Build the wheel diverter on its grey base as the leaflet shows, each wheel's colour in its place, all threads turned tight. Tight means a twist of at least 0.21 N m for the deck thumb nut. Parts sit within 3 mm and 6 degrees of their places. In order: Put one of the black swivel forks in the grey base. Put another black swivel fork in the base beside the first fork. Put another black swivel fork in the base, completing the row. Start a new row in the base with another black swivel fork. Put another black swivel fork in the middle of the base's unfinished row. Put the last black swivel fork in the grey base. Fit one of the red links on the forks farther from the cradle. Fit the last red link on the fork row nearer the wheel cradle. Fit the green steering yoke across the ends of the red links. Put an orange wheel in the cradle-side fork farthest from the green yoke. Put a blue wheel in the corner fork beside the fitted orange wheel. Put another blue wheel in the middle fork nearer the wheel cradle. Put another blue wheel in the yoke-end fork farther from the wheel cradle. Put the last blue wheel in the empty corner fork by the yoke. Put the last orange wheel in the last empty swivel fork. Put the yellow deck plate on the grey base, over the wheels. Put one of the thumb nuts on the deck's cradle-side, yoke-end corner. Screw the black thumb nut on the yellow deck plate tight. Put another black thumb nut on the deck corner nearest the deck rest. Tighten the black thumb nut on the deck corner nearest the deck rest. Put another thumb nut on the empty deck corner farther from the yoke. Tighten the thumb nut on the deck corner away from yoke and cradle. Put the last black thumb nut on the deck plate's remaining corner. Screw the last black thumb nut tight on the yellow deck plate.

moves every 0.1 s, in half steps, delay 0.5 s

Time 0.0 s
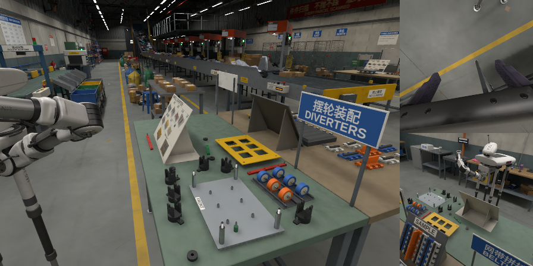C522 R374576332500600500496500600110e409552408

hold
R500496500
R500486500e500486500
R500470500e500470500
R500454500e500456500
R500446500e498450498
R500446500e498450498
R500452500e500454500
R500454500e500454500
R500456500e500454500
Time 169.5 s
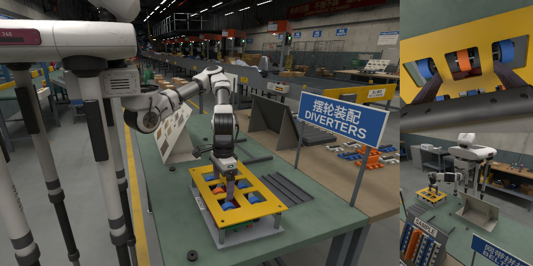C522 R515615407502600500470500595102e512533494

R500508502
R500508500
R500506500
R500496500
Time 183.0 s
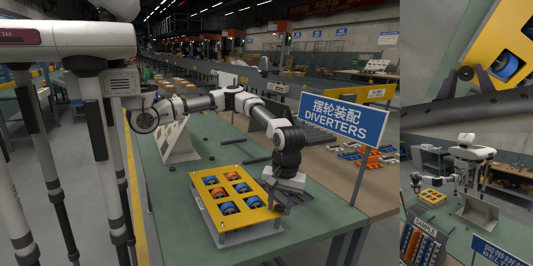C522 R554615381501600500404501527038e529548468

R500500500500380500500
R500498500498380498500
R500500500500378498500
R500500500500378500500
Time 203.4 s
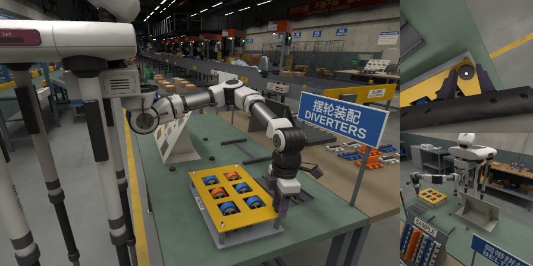C522 R554616381500600500525500403038e529543467

R500500500500500500500
hold
hold
R500500500500542500500
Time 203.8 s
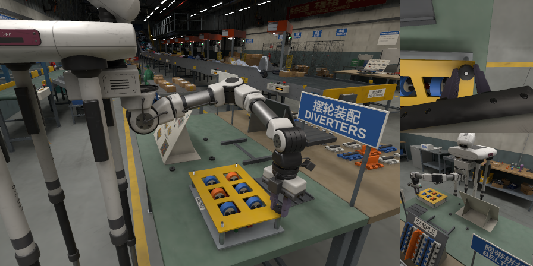C522 R554616381500600500553500415028e529542466

R500500500500582500500
R500500500500604500500
R500500500500606500500
R500500500500606500500
R500500500502606500500e502520504
R500500500502606500500
R500500498502608500500
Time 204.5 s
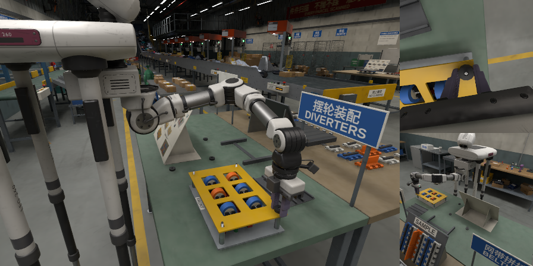C522 R554616381501600500520500402028e529543467

R500500498502608500500
R498500498500606500500
R498500498500606500500
R498500498502604500500
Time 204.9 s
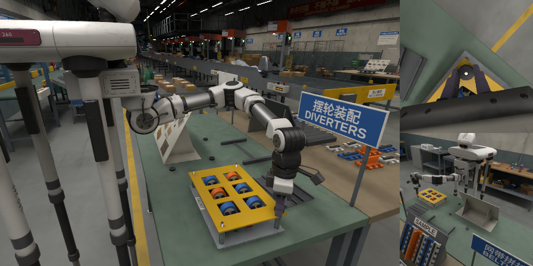C522 R554616382501600499449500414028e529547468

R498500498502590500500
R498500498500572500500
R498500498500562500500
R498500498500560500500
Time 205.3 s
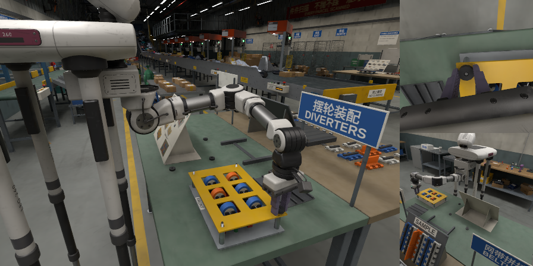C522 R554616381501600499404500471027e529549468

R498500498500560500500
R498500498502560500500
R498500500502560500500
R498500500502560502500
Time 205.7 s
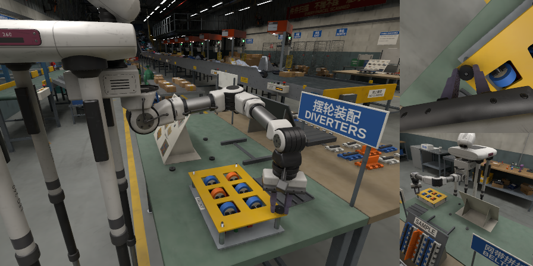C522 R555616381501600499406501534027e529550468

R498500500502560502500
R498500498502560502500
R498500498502560500500
R498500500502558500500
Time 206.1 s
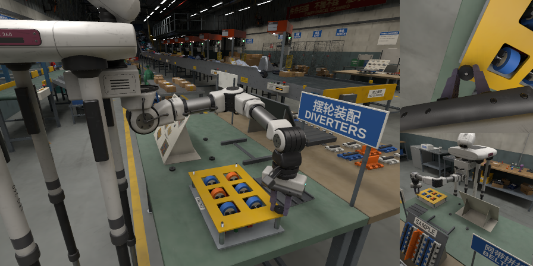C522 R555616381501600499428501569027e529551468

R500500500500500500500
hold
hold
hold
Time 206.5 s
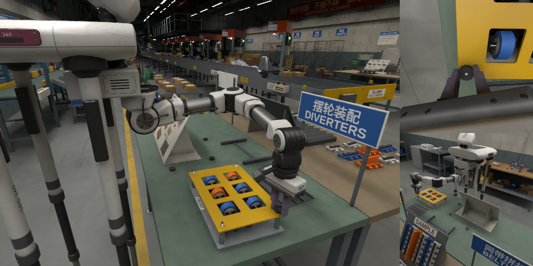C522 R555616381501600499457501590027e530552469

hold
R500500500500502500500
R500500500500526500500
R500500500500548500500
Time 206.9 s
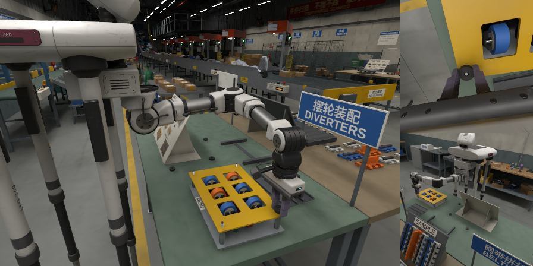C522 R555616381501600499462501593027e529552468

R500500500500542500500
hold
hold
hold
R500500500500504500511
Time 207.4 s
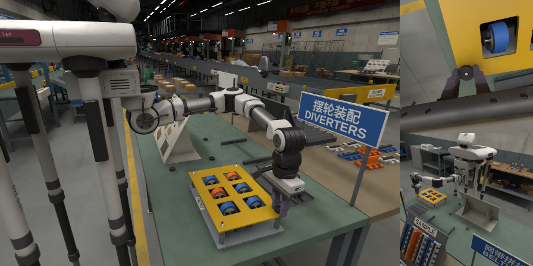C522 R555616381501600499480501598027e529552469

hold
hold
hold
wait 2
R500488504500496500500
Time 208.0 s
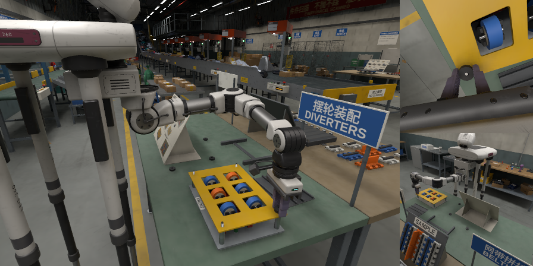C522 R555616381501600499483501599027e530552469

R501464514500486500500
R503452534500464500500
R504458560500436500500
R505476578500416500503
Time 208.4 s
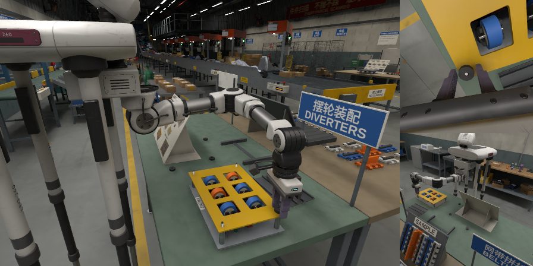C522 R555616381501600499484501599038e529552469

R506488586500410500500
R504498586500410500504
R504500586500408500500
R506500586500408500505
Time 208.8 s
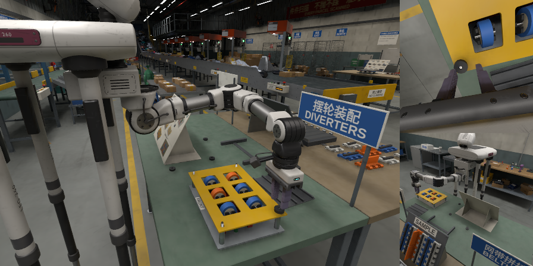C522 R555609388501600499461501592038e527547474

R506500584500408500500
R506500584500410502500
R506500586500410502500
R506500584500410500500
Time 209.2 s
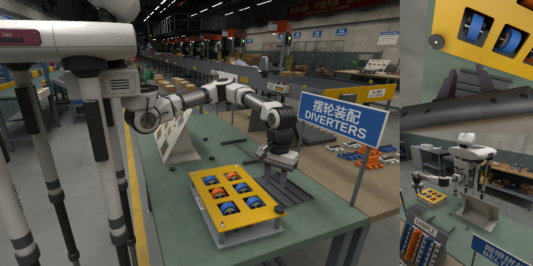C522 R556607407501600500410501544043e519544488

R504500582500414500500
R503500572500424500503
R504500558500438500500
R503500536500458500500
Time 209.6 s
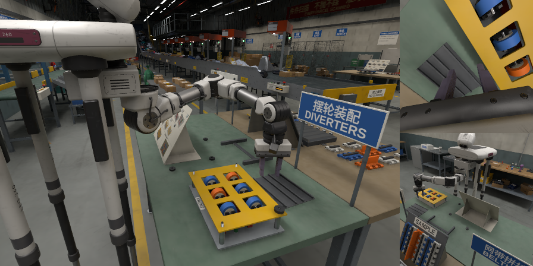C522 R557607422500600500401500490043e510541499

R502500518
hold
hold
hold
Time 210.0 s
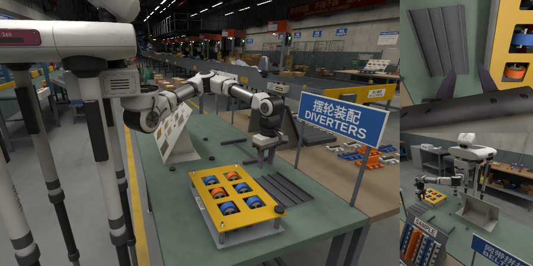C522 R558607438500600500422500437046e502538507

hold
hold
B500501500
B500503500
B500507500
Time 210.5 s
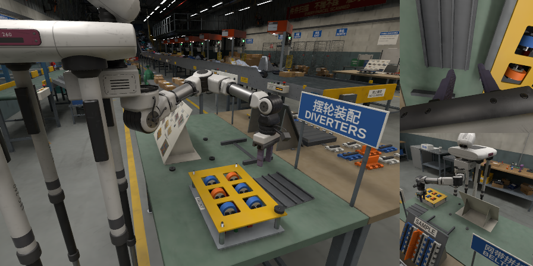C522 R558608439500600500425500434046e501538508

B500511500
B499515500
B499518500
B499522500
B499525500
R500500500 B499529500
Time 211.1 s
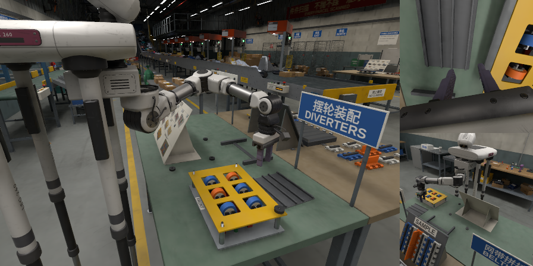C522 R558608441500600500425500434046e500538510

B499531500
B499534500
B499537500
B499540500
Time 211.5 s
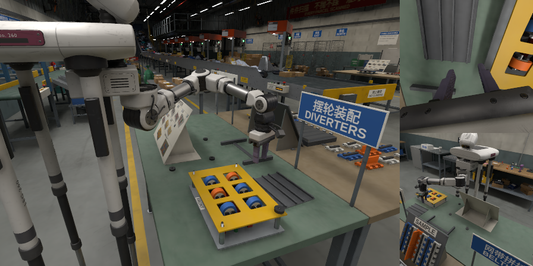C522 R555607448500600500425500434046e497538518

B498542500
B498543501
B498545501
B499546500
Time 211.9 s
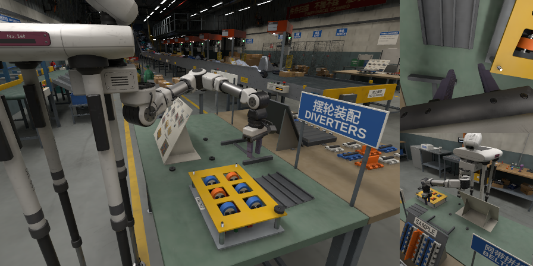C522 R550607462500600500425500434046e493538531

B499547500
B498548500
B498548500
B498548500
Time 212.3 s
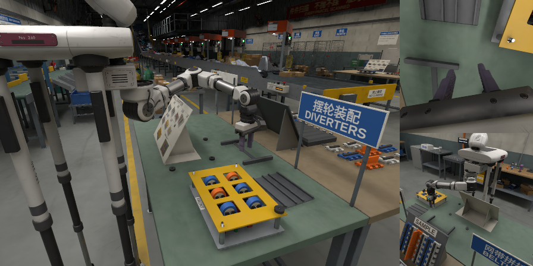C522 R545607476500600500425500434046e487538547

B498548500
B498548500
B499547500
B499546500
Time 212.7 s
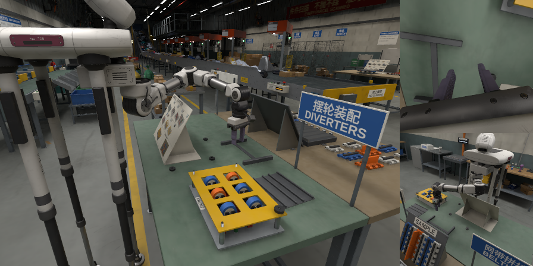C522 R539608495500600500425500434046e481538566

B498544500
B498542500
B498540501
B499538500
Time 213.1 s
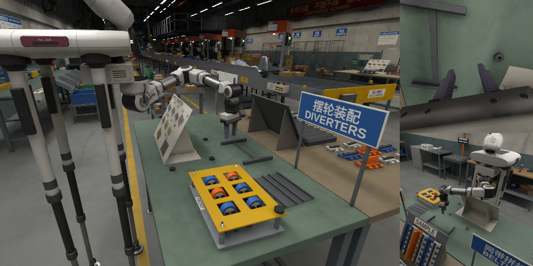C522 R533607513500600500425500434046e475538584

B499536500
B499533500
B499530500
B499527500
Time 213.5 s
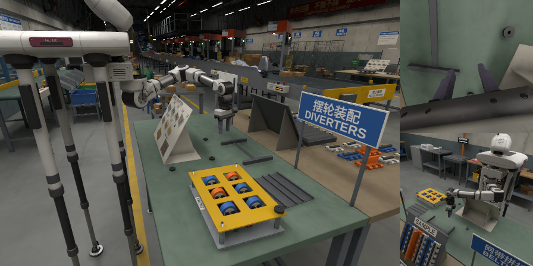C522 R526607532500600500425500434046e469538600

B499524500
B499520500
B500516500
B500512500
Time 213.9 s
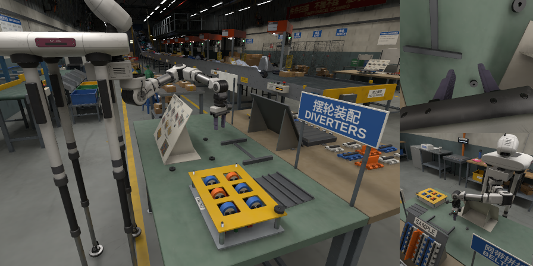C522 R523607543500600500425500434046e464538613

B500509500
hold
hold
hold
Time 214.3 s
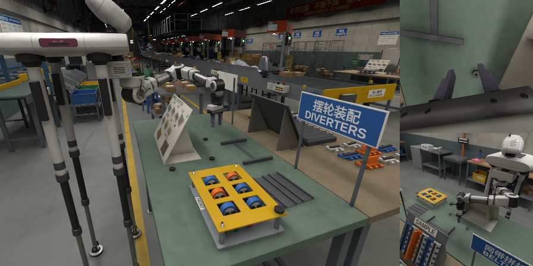C522 R520607552500600500425500434046e462538621

hold
hold
hold
R477500510500476500500
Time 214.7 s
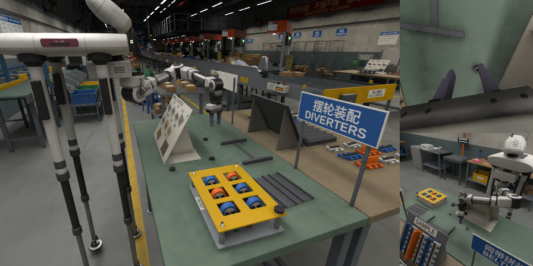C522 R519607555500600500425500434046e461538623

R454504522500450500500
R437518534500430500500
R435536534500428500500
R452556525500448500500
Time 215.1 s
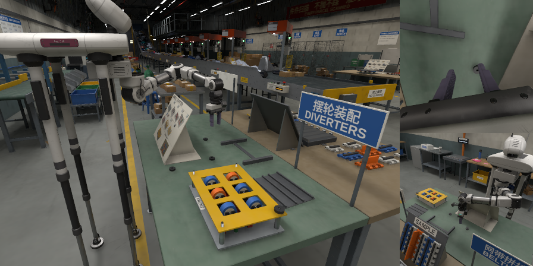C522 R519607555500600500425500434046e461538623

R475564510498474500500
R492556503
R498538500500498500500
R500518500
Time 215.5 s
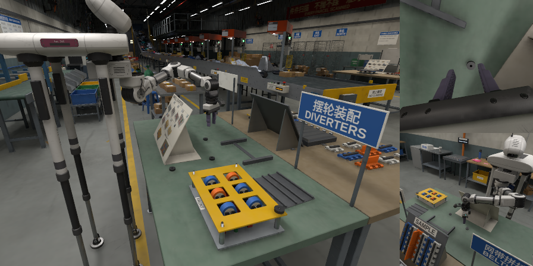C522 R508611561500600500458500409046e452535629

hold
hold
hold
R500518500
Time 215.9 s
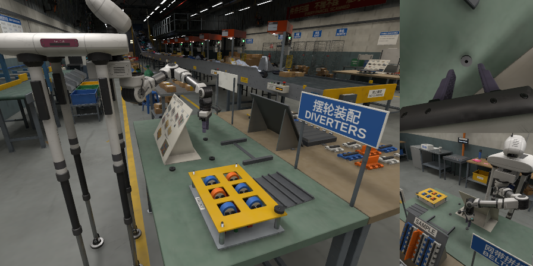C522 R505621562500600499469500405046e451540631

R500536500
R500548500
R500546498
R498538498
R500526500500500500460
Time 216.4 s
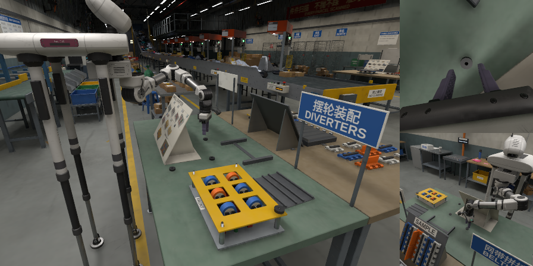C522 R505623562500600500470500405046e452540631

R500512500500500500460
R500504500500500500460
hold
hold
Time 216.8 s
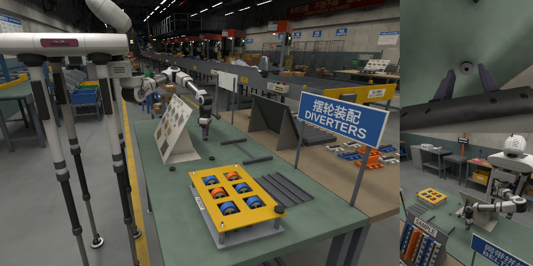C522 R505632562500600500470500405046e454545631

R500500500500500500467
hold
hold
hold
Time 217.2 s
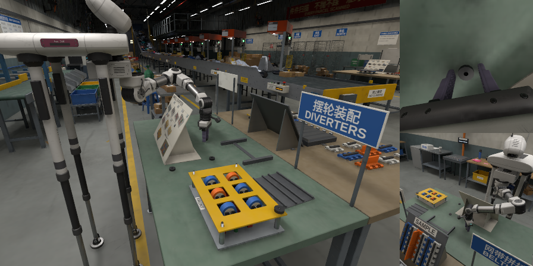C522 R505634562500600500470500405041e454546631

hold
R500466500
R500428502
R502390502
R508378499500494502500
R537398486500470502500
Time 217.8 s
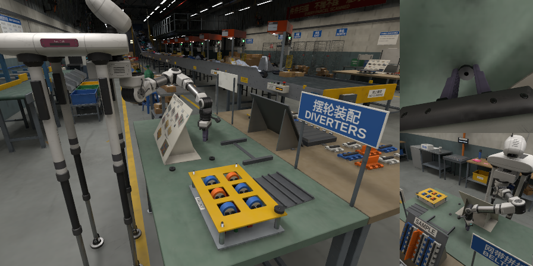C522 R505634562500600500470500405028e454546631

R570432475500440500500
R595464465500420500500
R603478462500412500500
R605484462500408500500
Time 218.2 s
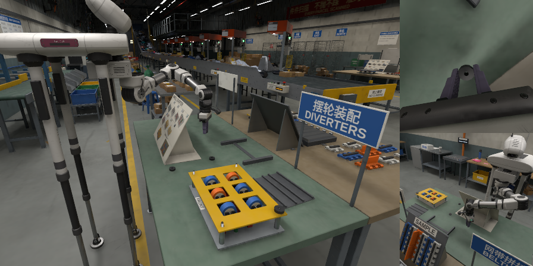C522 R506612562500600500473500404028e450536631

R603486462502410498500
R597488467502416498500
R588490470502424498500
R570492477500438498500
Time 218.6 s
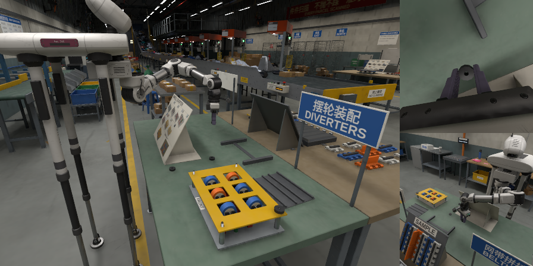C522 R524605555499600499527500404028e461531620

R550494481500456498500
R529496491500476498500
hold
hold
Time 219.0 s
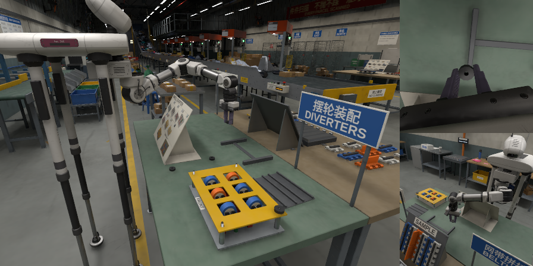C522 R543602548499600500575500434028e474530606

hold
B500499500
B498497500
B496493500
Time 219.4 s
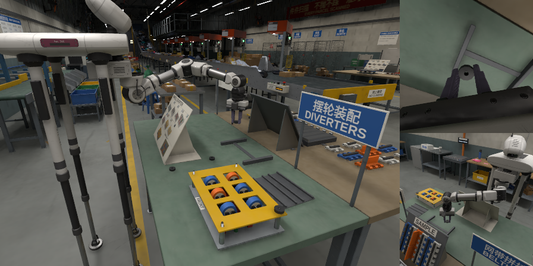C522 R548601546500600499584500446028e477531601

B493489500
B492485500
R500500498 B489482500
B488479500
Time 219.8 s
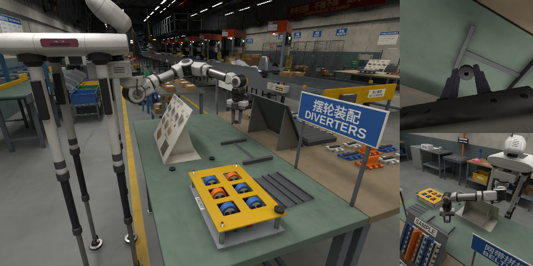C522 R548601546500600499584500446028e477531601

B485476500
B484473500
B481469500
B480466500
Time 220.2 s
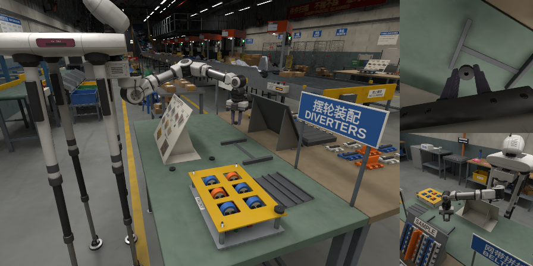C522 R546602538500600499584500446028e476531595

B478464500
B477462500
B476460500
B475457500
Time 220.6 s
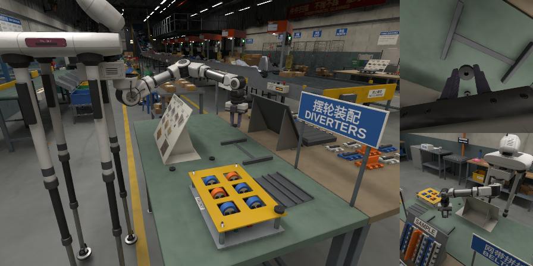C522 R543601527500600499584500446028e473531582

B474455500
B473454500
B472454500
B471453500
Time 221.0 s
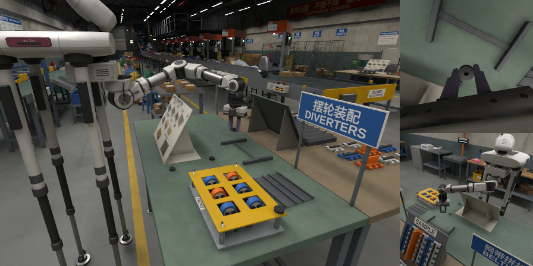C522 R539601510500600499584500446028e468531565

B471452500
B471451500
B471451500
B472452500
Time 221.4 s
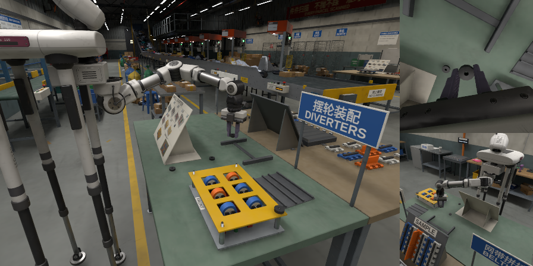C522 R534601489500600499584500446028e463531544

B472453500
B472453500
B473454500
B474456500
